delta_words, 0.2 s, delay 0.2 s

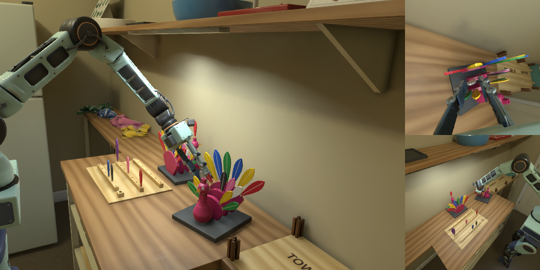R 7 439 1065, 58 78 -25, 58 -61 -54, 36. Base. Camera 1436, 1 27 96, 100 -3 0

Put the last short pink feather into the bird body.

R left 5 up 12 away 6 B500500500
